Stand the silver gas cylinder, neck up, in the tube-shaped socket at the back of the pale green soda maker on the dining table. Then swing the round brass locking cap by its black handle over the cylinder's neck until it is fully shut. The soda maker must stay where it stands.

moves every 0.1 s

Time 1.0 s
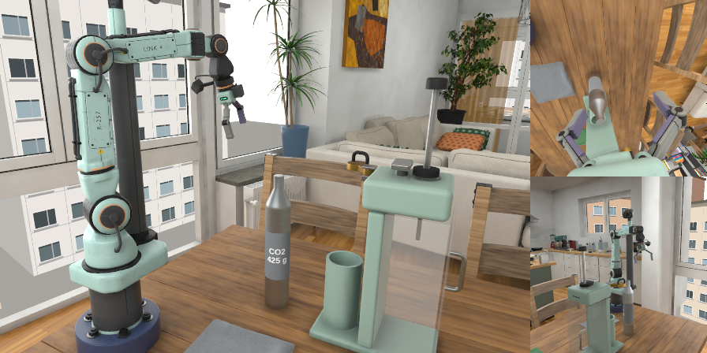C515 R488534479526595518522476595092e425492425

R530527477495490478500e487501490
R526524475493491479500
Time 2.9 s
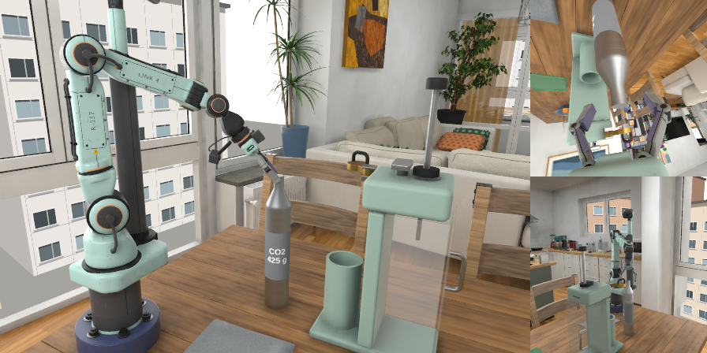C515 R510556457564577505493500600063e423492424

hold
R502502500
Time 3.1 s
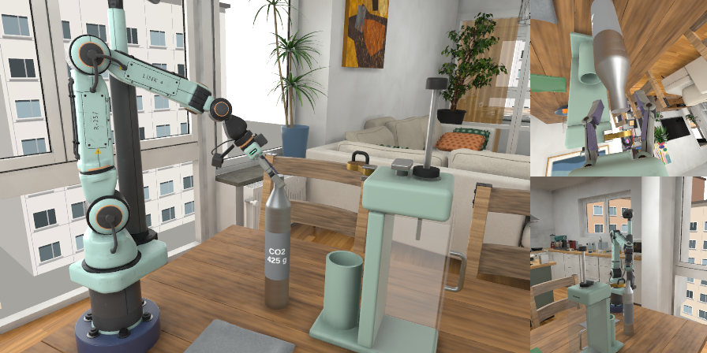C515 R511557457564577504493500600049e425492425

hold
R500500500500500500460
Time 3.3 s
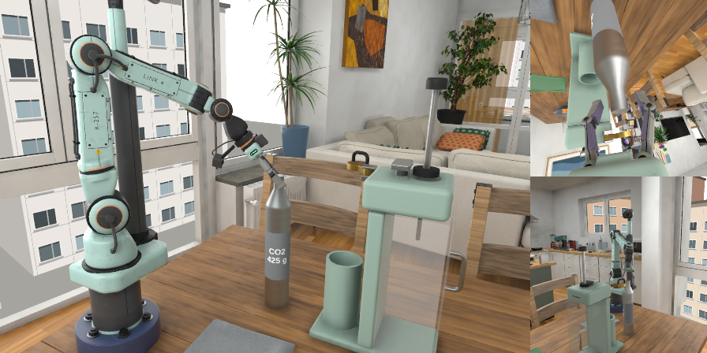C515 R511557457564577504493500600050e425492425

R500500500500500500460
R500500500500500500460
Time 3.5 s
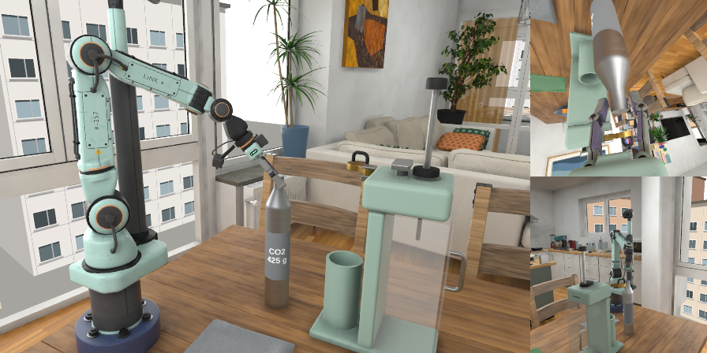C515 R511557457564577505493500600025e425492425

R500500500500500500475
hold
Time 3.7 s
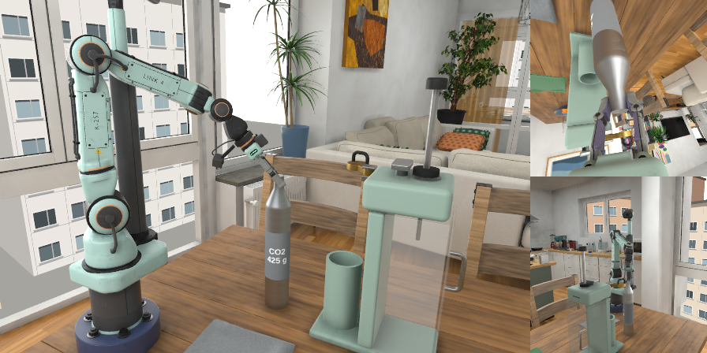C515 R511557457564577505492500600023e425492425

hold
R503491498
R506480496
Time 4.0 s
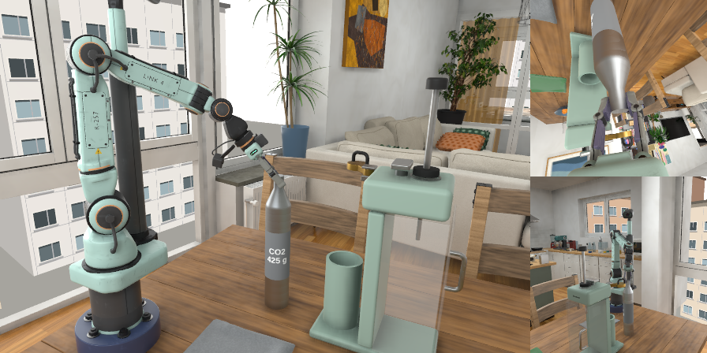C515 R511557457563577505493500600023e425492425

R511467493
R513456493
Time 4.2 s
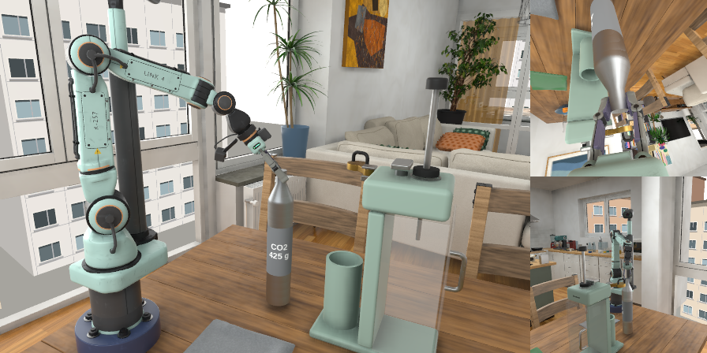C515 R512554456563577504493501600023e424492425

R515445491
R516440489
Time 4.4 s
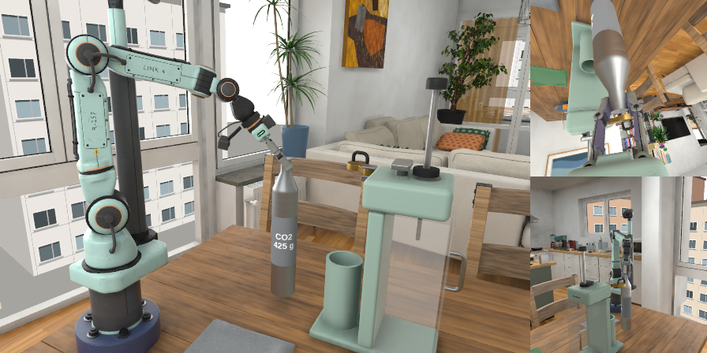C515 R515547455563577504493501600023e424492424

R518435488
R520435487
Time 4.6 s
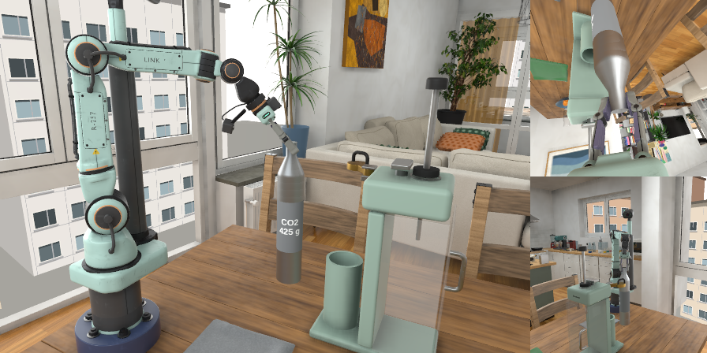C515 R518535453563577504493501600024e424492424

R521437487
R520442487
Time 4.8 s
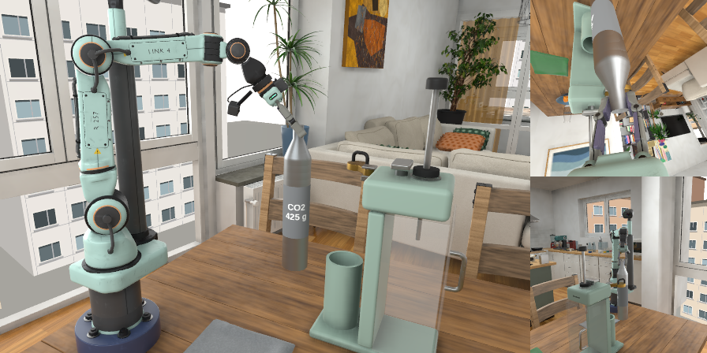C515 R521528451563578504493501600024e426492425

R519450487
R519459488
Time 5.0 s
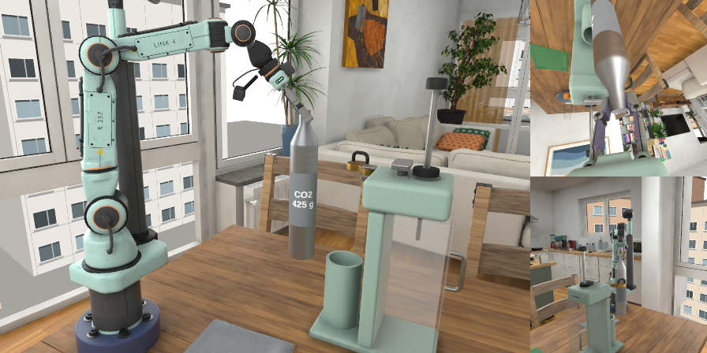C515 R524518449563577504493501600023e429493426

R518468488
R516476490
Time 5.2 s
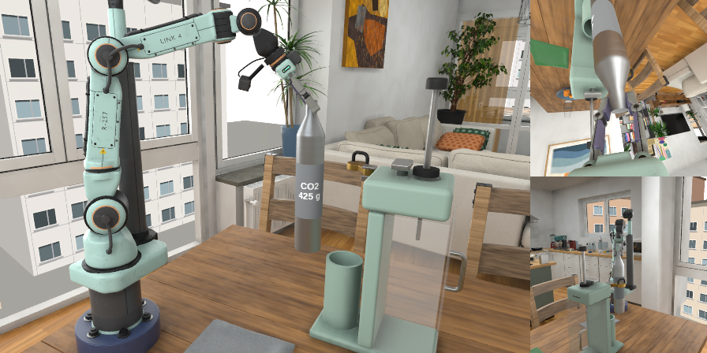C515 R527513447563577504493500600023e432493427

R511484492
hold
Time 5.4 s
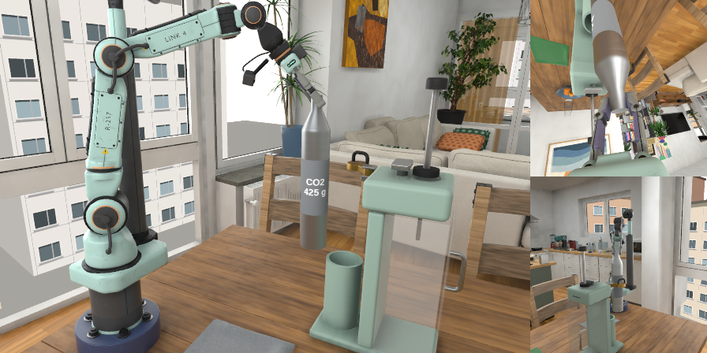C515 R529512446563577504493501600023e435493428

hold
hold
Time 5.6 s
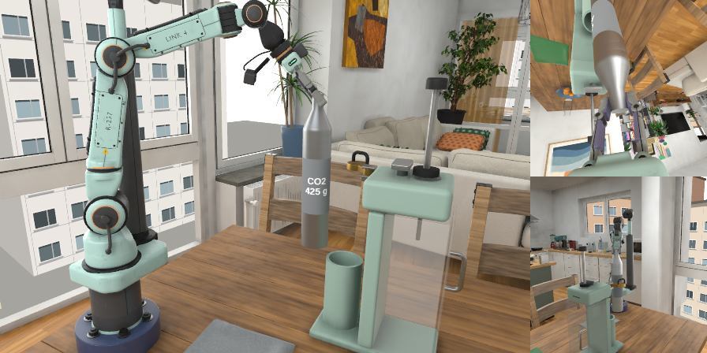C515 R530511445563577504493500600023e435493428

hold
R504494496
R509492492
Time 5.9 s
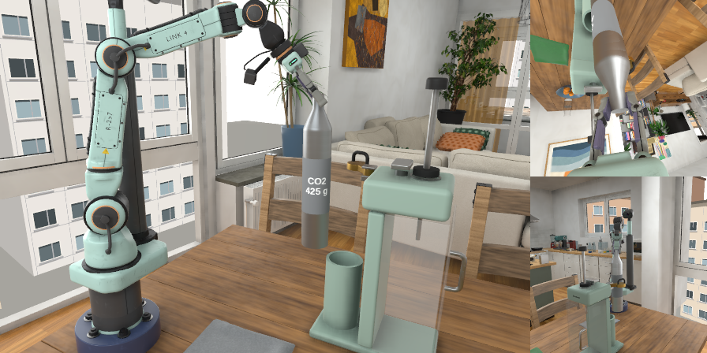C515 R530511445563577505492500600023e436493428

R515491486500500500500
R519492483
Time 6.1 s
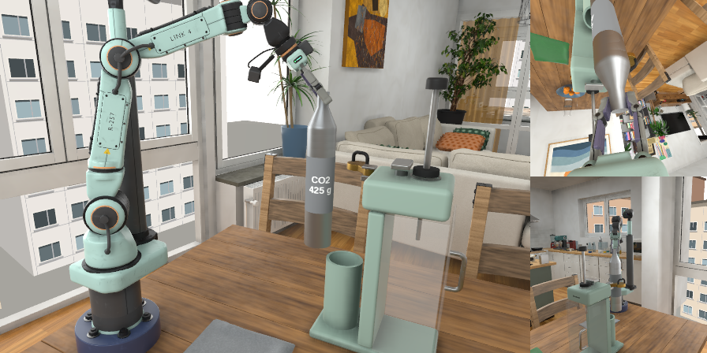C515 R532510443563577505492500600023e438494428

R522494481500500501500
R524495481
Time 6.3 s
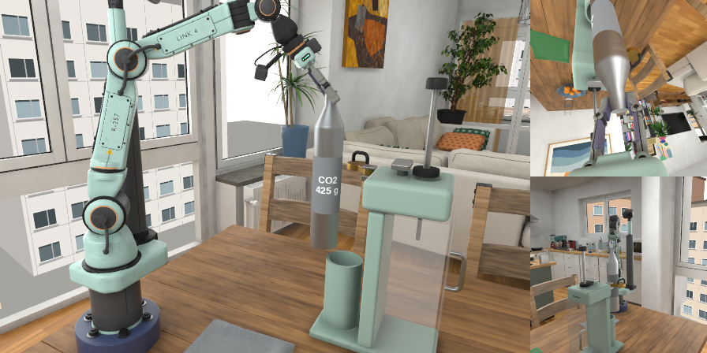C515 R536509440563578505492500600023e441494428

R524496482500500501500
R522497484
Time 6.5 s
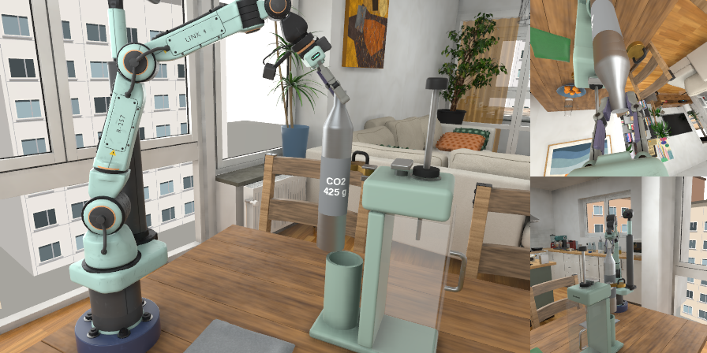C515 R539509438562578505492500600023e446495428

R520499488
R517501493
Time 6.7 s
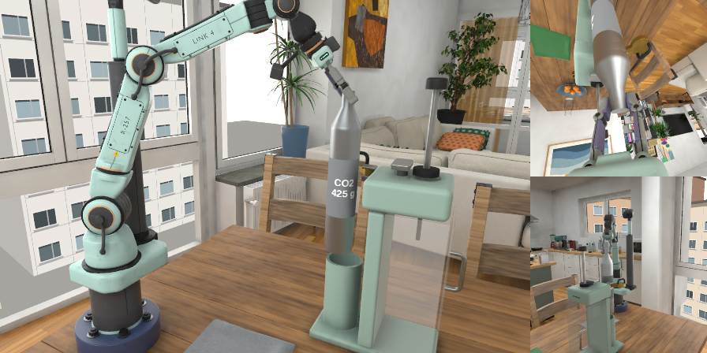C515 R543509435562578504492500600023e449496427

R512504496
R507506498
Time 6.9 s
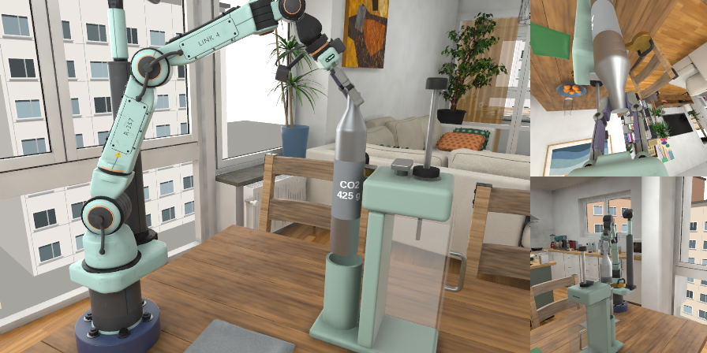C515 R546510435562578505492500600023e452497427

R503505499500501500500
R500502500
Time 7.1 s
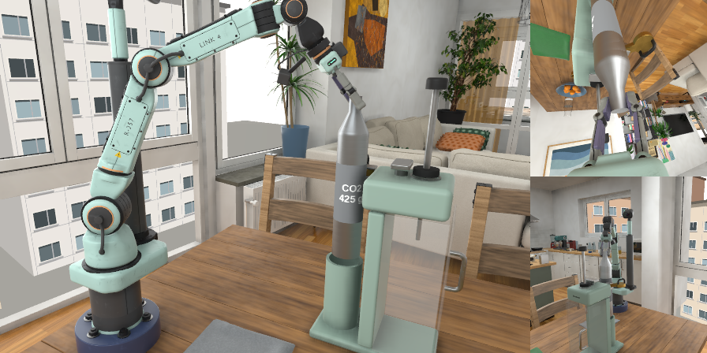C515 R546511434562578504493500600023e452497427

hold
hold
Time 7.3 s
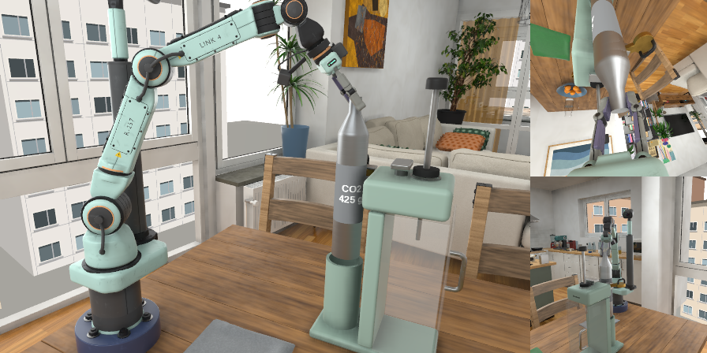C515 R546512434562578504493500600023e452497427

hold
R498498500
R498500500
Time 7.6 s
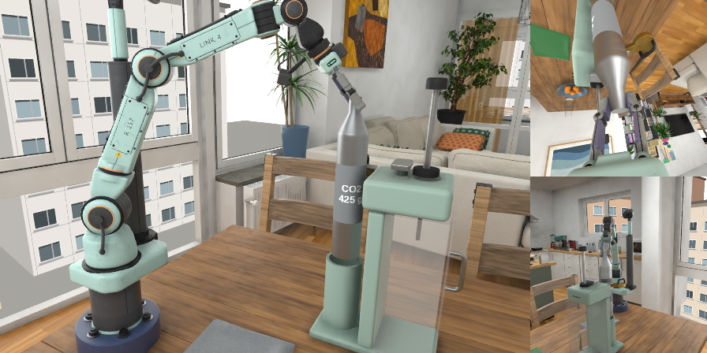C515 R546512434562578504493500600023e452497427

R498503500
R498505500
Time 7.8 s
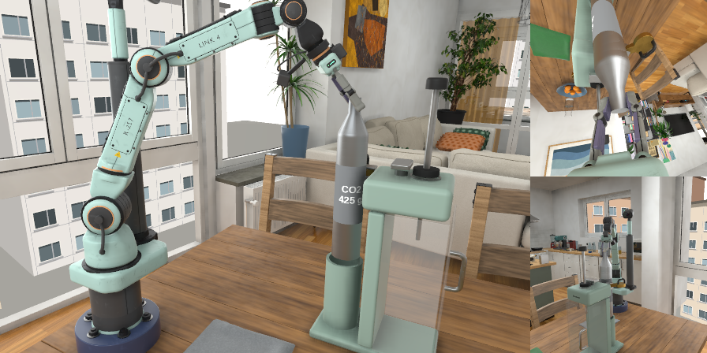C515 R546512434562578504493500600023e452497427

R498507500
R498508499
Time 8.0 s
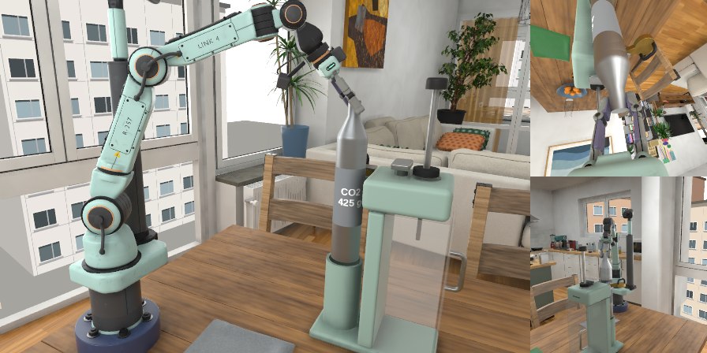C515 R546514434562578504493500600023e451497427

R499511500
R499515500
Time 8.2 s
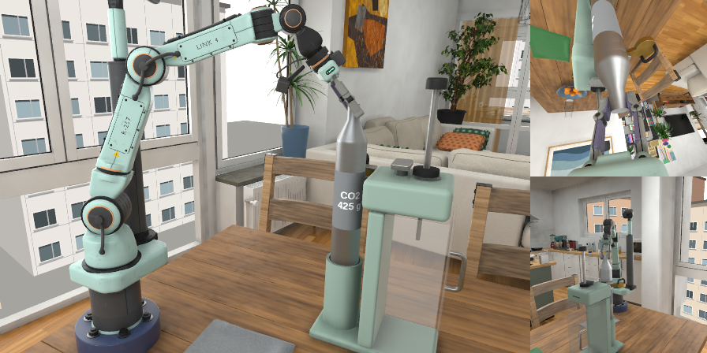C515 R546516434562578504493500600023e450497427

R499523500
R499531500
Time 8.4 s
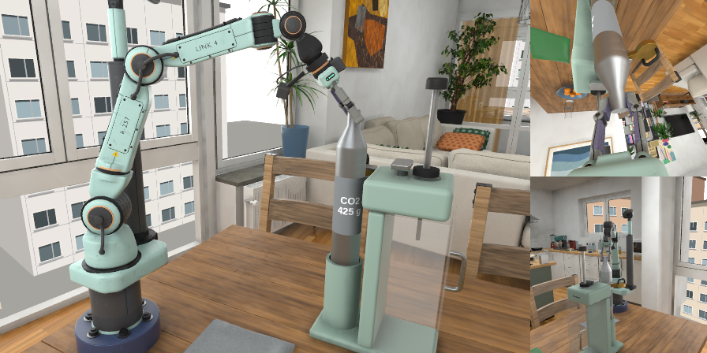C515 R546519434562578504493500600023e449496427

R499540499
R499545500
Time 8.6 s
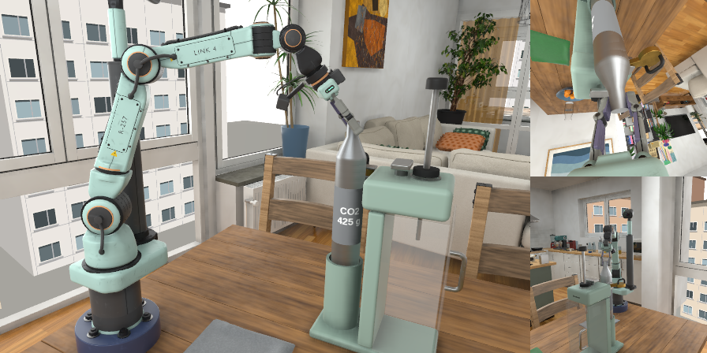C515 R546523434562578504493500600023e448496426

R499549500
R499550500
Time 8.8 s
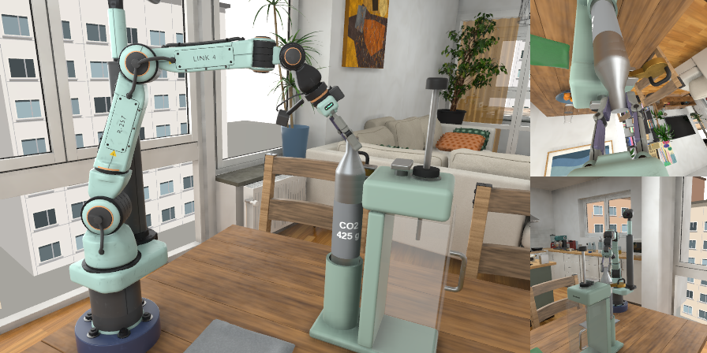C515 R546533434562578504493500600023e447496426

R499547500
R499542500
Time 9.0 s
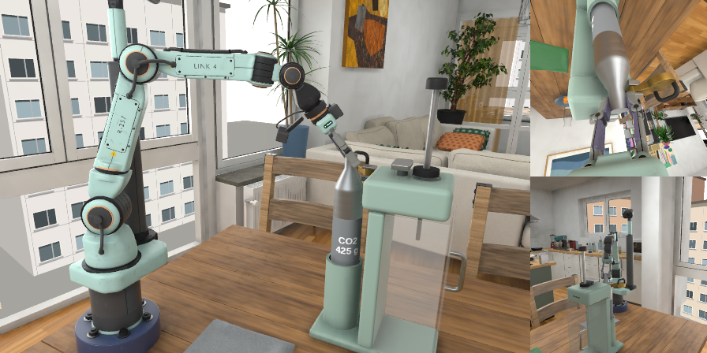C515 R546541434562578504493500600023e447496426

R499533500
R499524500
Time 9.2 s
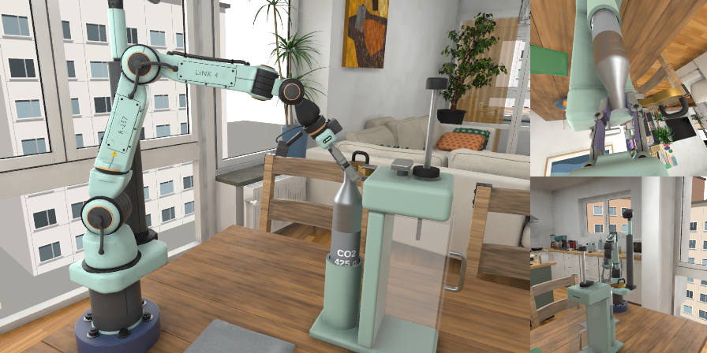C515 R546548434562578504493500600023e448496426

R499513499
hold
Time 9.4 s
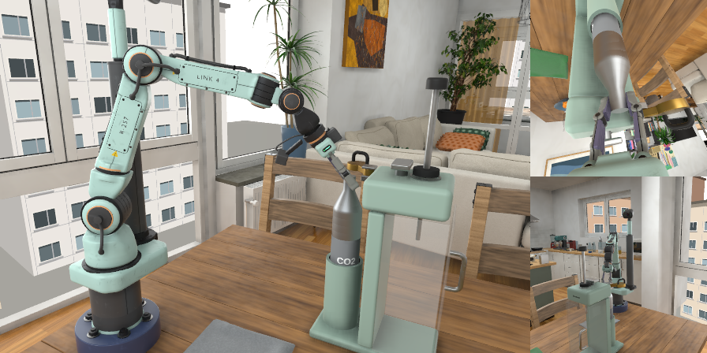C515 R546552434562578504493500600023e449496426

hold
hold
